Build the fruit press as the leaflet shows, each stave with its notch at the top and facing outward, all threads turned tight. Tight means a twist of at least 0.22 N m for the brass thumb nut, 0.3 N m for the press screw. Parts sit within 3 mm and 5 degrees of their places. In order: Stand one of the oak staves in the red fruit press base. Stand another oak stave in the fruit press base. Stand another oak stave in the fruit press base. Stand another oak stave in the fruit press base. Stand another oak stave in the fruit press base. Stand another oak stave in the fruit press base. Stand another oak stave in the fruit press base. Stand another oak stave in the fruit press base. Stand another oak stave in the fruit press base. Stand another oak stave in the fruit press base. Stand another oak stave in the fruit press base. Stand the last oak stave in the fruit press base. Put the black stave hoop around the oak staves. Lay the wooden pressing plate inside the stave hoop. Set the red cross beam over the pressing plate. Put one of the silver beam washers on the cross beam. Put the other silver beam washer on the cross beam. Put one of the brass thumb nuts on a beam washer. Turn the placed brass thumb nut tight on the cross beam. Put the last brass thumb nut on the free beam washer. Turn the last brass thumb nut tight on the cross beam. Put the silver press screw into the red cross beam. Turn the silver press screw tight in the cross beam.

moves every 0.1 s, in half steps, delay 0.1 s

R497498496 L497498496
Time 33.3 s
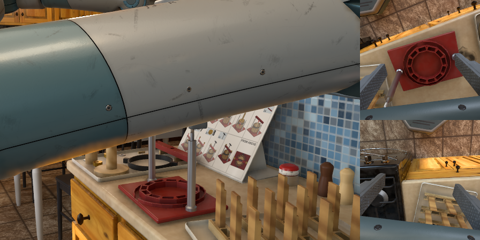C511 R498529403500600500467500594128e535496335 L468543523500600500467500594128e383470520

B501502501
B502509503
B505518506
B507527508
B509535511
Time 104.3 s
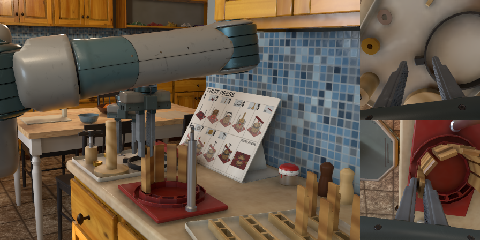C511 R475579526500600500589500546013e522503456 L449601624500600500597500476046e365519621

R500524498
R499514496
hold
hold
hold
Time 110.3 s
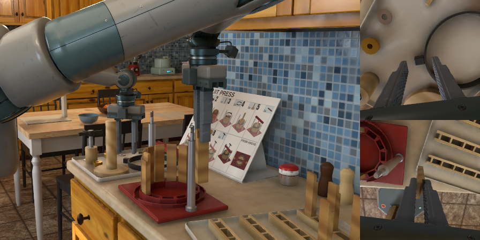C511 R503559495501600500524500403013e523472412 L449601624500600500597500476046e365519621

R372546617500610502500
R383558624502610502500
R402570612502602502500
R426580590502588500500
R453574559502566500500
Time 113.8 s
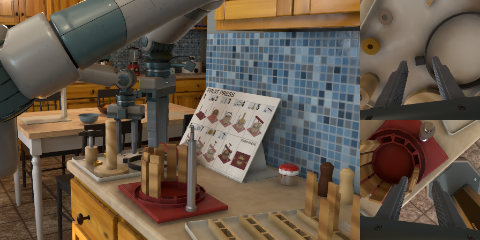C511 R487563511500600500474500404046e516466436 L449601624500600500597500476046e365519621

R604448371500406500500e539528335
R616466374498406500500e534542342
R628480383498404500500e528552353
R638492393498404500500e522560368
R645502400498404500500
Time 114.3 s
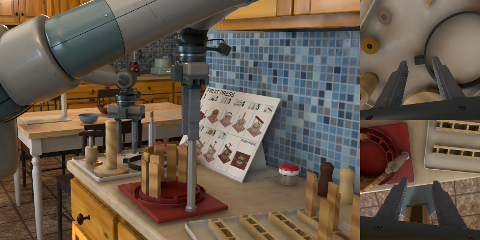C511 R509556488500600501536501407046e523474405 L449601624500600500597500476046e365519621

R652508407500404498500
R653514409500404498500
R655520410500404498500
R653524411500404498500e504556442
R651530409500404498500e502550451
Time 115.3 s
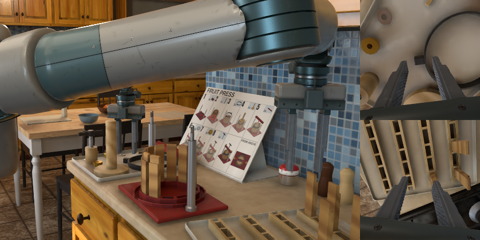C511 R566568454499600500600501508046e525496379 L450601624500600500597500476046e365519621

R547562466500452498500
R523538482500472498500
hold
hold
hold
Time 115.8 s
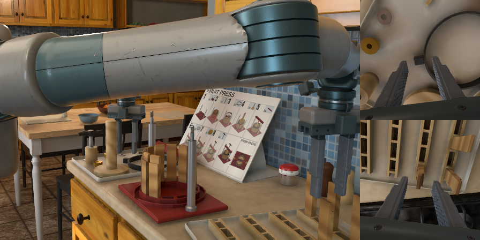C511 R572576449500600500596500529046e525501378 L450601624500600500597500476046e365519621

hold
R498530500
R498558500
R498566500
R498552500500500500460
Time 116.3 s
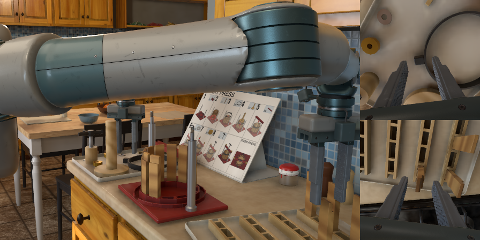C511 R572582450500600500596500529046e526504378 L450601624500600500597500476046e365519621

R500528498500500500460
R498512498500500498462
hold
R498498498
R498474498
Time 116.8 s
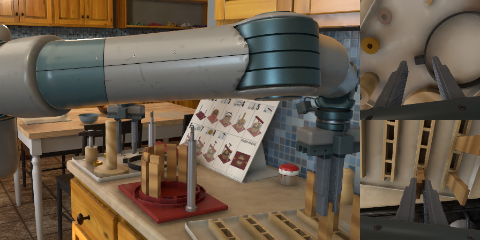C511 R572585450500600500596500529013e526505379 L449601624500600500597500476046e365519621

R498446498500502502500e499476506
R487414504500514500500e494458503
R469396511500528500500e492450501
R438392527500548500500e493448505
R408398542500562500500e491444508
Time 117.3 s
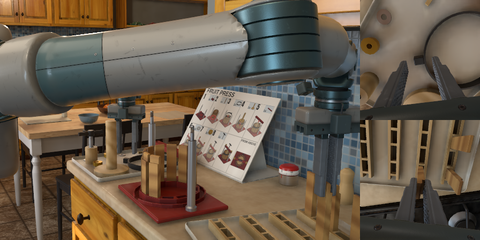C511 R569571451500600500598500518013e525498378 L450601624500600500597500476046e365519621

R382416557500572502500
R363436564500578502500
R351456568500580502500
R346472571500580502500
R345486575500580502500e504456556
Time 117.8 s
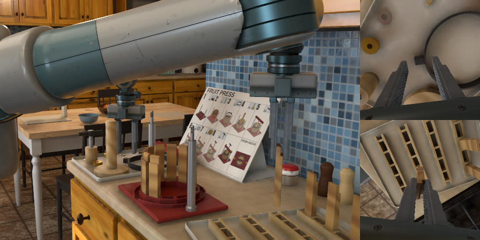C511 R544559464501600500594499467013e524489381 L450601624500600500597500476046e365519621

R345496579500580502500
R348504585500580502500
R351510591500580502500
R359516599500582502500e503456625
R366524606502582502500
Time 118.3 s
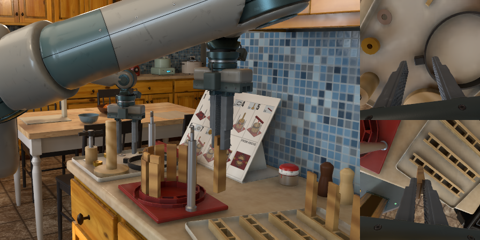C511 R515559481501600499564499423013e525480397 L450601624500600500597500476046e365519621

R378532616502582502500
R389540625502580502500
R407550632500580502500e483492673
R423560631500576502500e477504670
R444566613502562500500
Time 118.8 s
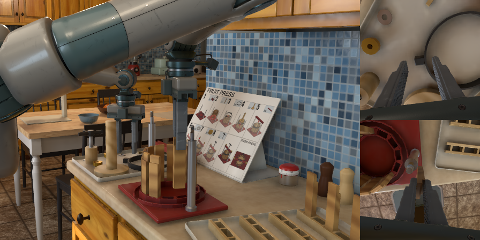C511 R495567505500600499515499401013e522475429 L449601624500600500597500476046e365519621

R462564586502544500500
R480548550
R492528524
hold
hold
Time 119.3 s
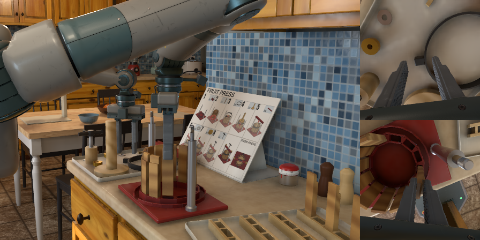C511 R490576517500600499496499400013e520478443 L450601624500600500597500476046e365519621

hold
hold
R500502498
R500506498
R499514496
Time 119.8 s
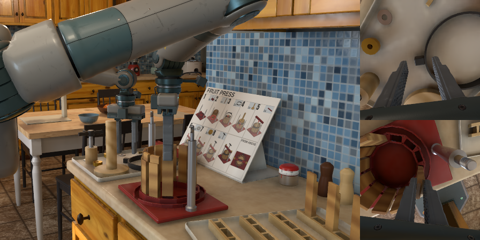C511 R490577517500600500496500400013e520479443 L449601624500600500597500476046e365519621

R499520496
R499528496
R500532498502500500500
R500524498
hold
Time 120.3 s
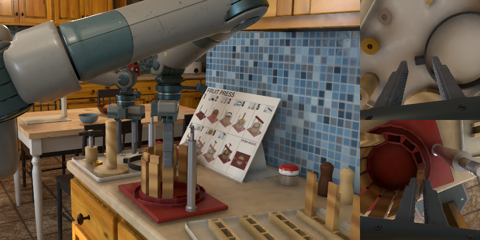C511 R490582517500600500496500400013e521482444 L450601624500600500597500476046e365519621

hold
hold
R500502498500500500517
hold
hold
R500500498502500500500
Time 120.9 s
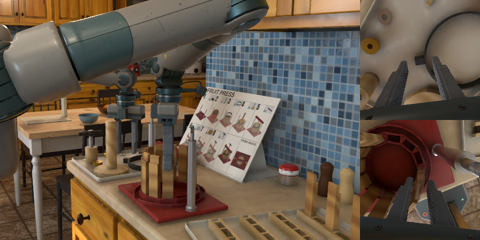C511 R490583517500600499496499400030e521482445 L449601624500600500597500476046e365519621

R499492496502500500516
R499460496
R502424500500498500500
R516402509500482500500
R534402521500462500500
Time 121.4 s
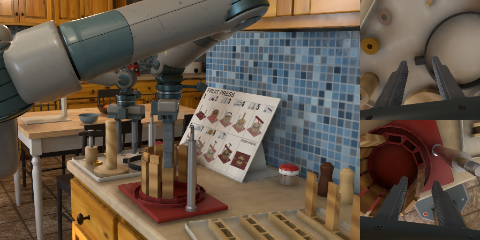C511 R491576517500600500497500400046e520478442 L450601624500600500597500476046e365519621

R568422531500442500500
R601450535500430500500
R627484517500422500500
R636512489500418500500e529554469
R635534446500414500500e536558437
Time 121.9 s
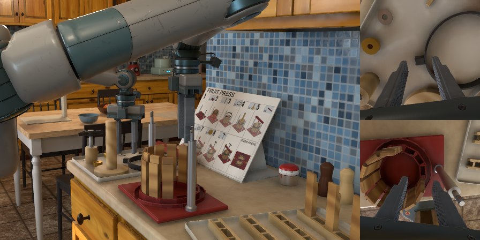C511 R507565523500600500537500407046e523482439 L449601624500600500597500476046e365519621

R629546411502410498500e537556410
R620550384502406498500
R618550372502404498500
R622544373500402500500
R630536382500402500500
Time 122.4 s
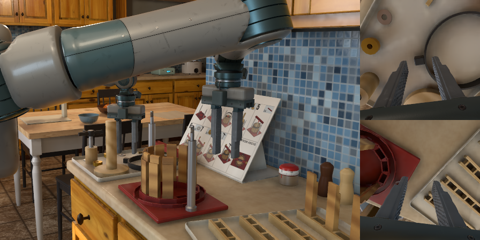C511 R534575503500600500587500451046e529492418 L449601624500600500597500476046e365519621

R645522408500404500500
R656506439500404498500
R665492478500406498500e503524530
R663482506500410498500
R641484527500434498500
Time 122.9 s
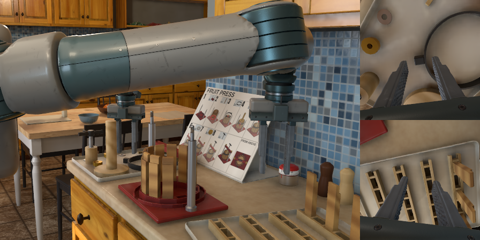C511 R561577491499600500600501507046e531500414 L450601624500600500597500476046e365519621

R611490530
R567496523
R535498512
hold
hold
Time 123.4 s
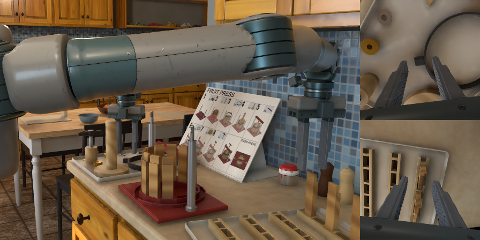C511 R579576496499600500596501529046e530502425 L450601624500600500597500476046e365519621

hold
hold
hold
R498498498
R498514498
R498544498
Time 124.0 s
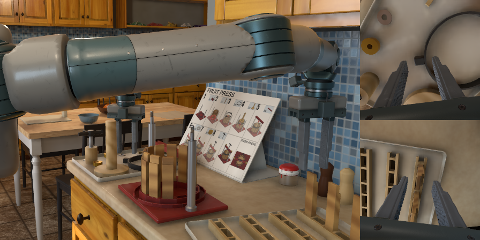C511 R579577496500600500596500529046e530502425 L449601624500600500597500476046e365519621

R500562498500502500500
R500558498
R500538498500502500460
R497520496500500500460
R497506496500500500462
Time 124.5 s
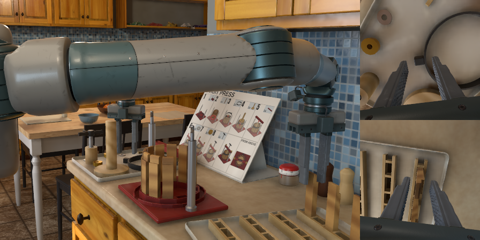C511 R579585496500600500596500528013e531507426 L450601624500600500597500476046e365519621

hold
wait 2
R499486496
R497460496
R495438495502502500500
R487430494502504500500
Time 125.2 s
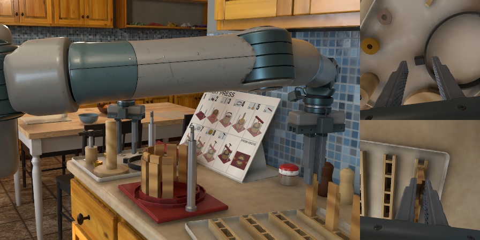C511 R579583496500600500596500528013e531505426 L450601624500600500597500476046e365519621

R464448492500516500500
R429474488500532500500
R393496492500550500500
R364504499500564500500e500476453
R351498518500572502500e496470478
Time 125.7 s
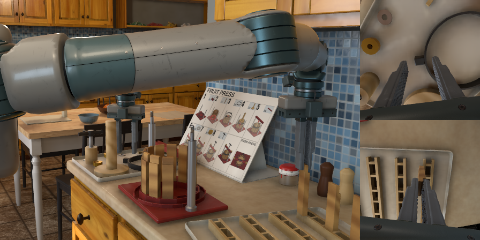C511 R568576495501600500599499510008e531500417 L450601624500600500597500476046e365519621

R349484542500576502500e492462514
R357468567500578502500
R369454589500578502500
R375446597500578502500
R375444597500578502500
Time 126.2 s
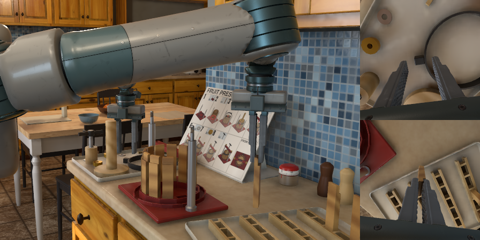C511 R539570508501600500590499455008e528491424 L449601624500600500597500476046e365519621

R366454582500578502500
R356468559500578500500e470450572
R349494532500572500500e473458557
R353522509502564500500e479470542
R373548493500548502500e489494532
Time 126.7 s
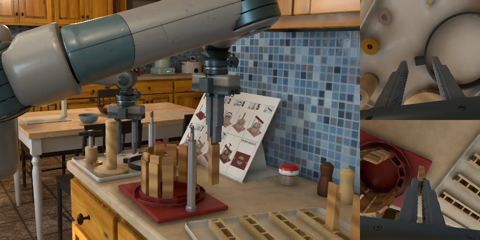C511 R515565520501600500560499420008e523482437 L449601624500600500597500476046e365519621

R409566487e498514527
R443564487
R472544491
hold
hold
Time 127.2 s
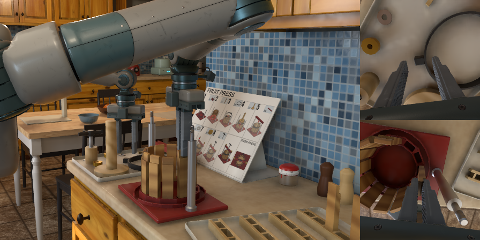C511 R500574519501600500546500411008e523482441 L450601624500600500597500476046e365519621

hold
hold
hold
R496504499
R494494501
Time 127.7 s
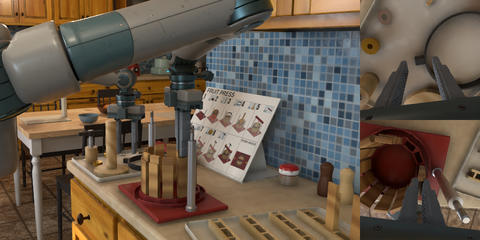C511 R500574519501600500546499411008e522482441 L449601624500600500597500476046e365519621

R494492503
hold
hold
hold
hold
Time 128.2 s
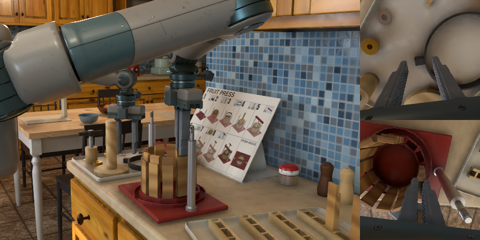C511 R499574520500600500546500411008e522482441 L449601624500600500597500476046e365519621

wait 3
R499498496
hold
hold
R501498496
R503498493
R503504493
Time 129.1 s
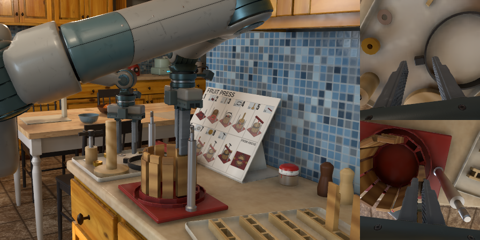C511 R500573520500600500547500412008e522482441 L449601624500600500597500476046e365519621

R501514496
R499526496
R498532498
R499526496
hold
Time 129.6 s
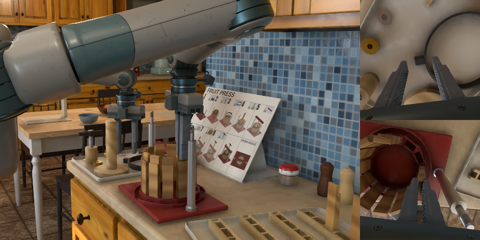C511 R500578520500600500547500412008e523485442 L450601624500600500597500476046e365519621

hold
hold
hold
R500502498
R500504498
hold
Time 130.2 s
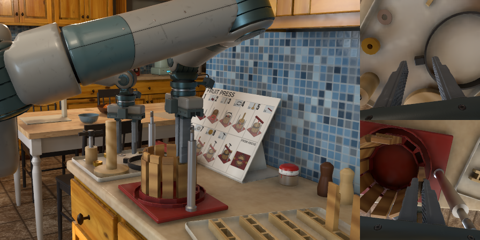C511 R500579519500600500547500411008e523486442 L449601624500600500597500476046e365519621

hold
R497504496502500500522
hold
hold
hold
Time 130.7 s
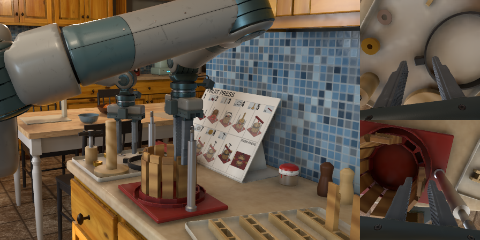C511 R500580519500600500547500411030e523486441 L450601624500600500597500476046e365519621

R500492498
R500462498
R504432499500498500516
R521416506500488500500
R545422513500474500500
R585450522500456500500
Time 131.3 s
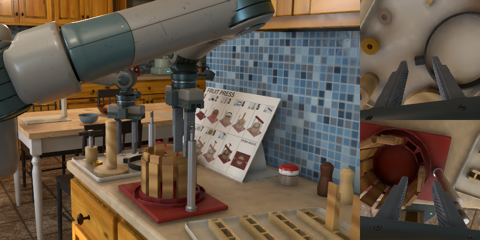C511 R501570520500600500549500413046e522482440 L449601624500600500597500476046e365519621

R620480524500444500500
R633514508500438500500
R630542480500436500500e522556476
R617562439500432498500
R607570404502430498500
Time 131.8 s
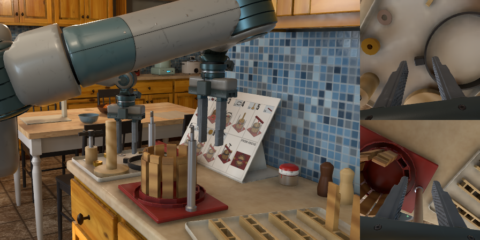C511 R523570522499600500578501437046e526490436 L450601624500600500597500476046e365519621

R605560380502426498500
R609546370502426498500
R620526374500424498500
R630510380500424500500e509526411
R640494391500424500500
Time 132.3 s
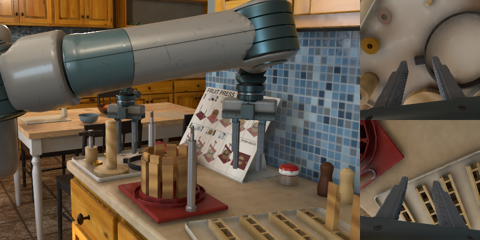C511 R548580498500600500599500487046e531498415 L450601624500600500597500476046e365519621

R647484398500426500500
R650476403500438498500
R649476409500452498500
R631482423500470498500
R607490439
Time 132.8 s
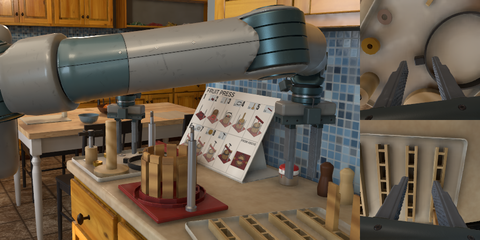C511 R577576480499600501597501526046e531501407 L450601624500600500597500476046e365519621

R569496462
R535498480
hold
hold
hold
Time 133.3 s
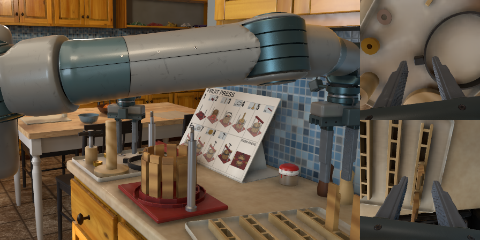C511 R585576475500600500596500529046e531503409 L450601624500600500597500476046e365519621

hold
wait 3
R496498501
hold
hold
hold
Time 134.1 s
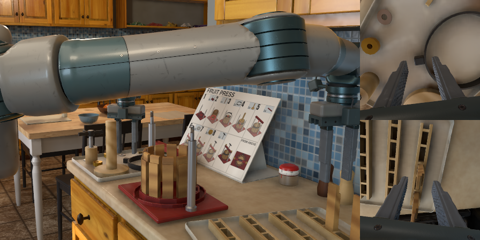C511 R585576476500600500596500529046e531503409 L450601624500600500597500476046e365519621

hold
R497528496
R497556496
R497564496
R500550498500500500460
R500528498500500500460
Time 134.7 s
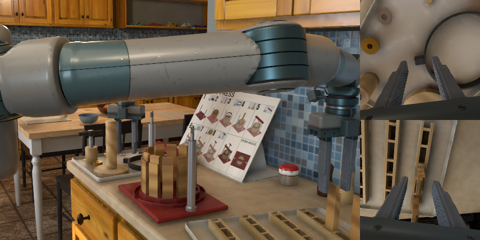C511 R585584475500600500596500529034e532507409 L450601624500600500597500476046e365519621

R498510498500500500466
hold
R497500496
R497476496
R495450497
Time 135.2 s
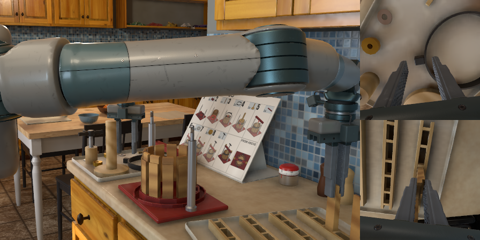C511 R585584475500600500596500529013e532507409 L450601624500600500597500476046e365519621

R491434495e496466501
R477436494500502500500e494464489
R442462492500514500500e494470466
R406486494500530500500e494478450
R374498510500548500500e495482456
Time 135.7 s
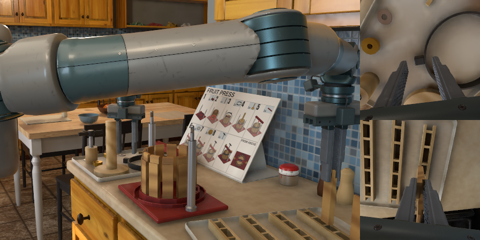C511 R579576475501600500597499523013e531501404 L449601624500600500597500476046e365519621

R355494529500562502500e493476473
R347480557500570502500
R348468575500574502500
R353460592500574502500
R359458599500574502500
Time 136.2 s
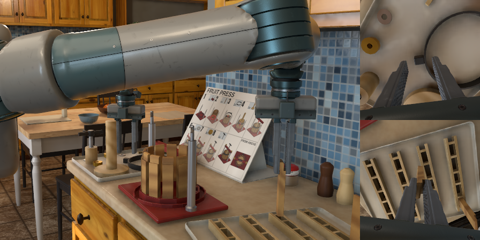C511 R548572487501600500596499474013e529494403 L450601624500600500597500476046e365519621

R364460607500564502500e492456593
R366464608500554502500e488456606
R369476612502536502500e485466614
R369490614e482478621
R373512613e480494629
